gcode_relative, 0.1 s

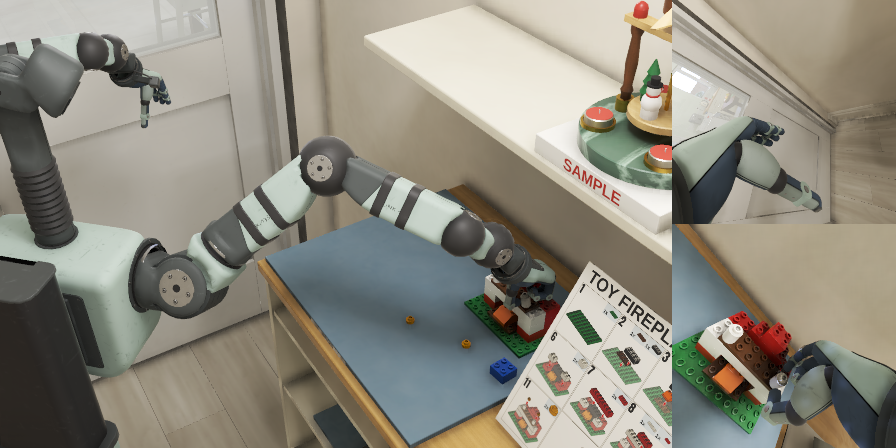R 264 -736 92, 1 0 -100, 69 -72 1, 17, tips 14 18 91, 14 59 91, 5 37 61, -8 34 54. L 516 59 234, 0 0 -100, -100 0 0, 81, tips 13 10 103, 18 -89 104, 3 -89 105, -11 -90 102. Base. Camera -806 -761 1063, 75 25 -61, 28 -96 -5

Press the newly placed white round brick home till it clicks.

T1 G91 G1 X1.4 Y-1.6 Z5.0 A0.0 B0.0 C0.0 S17.1
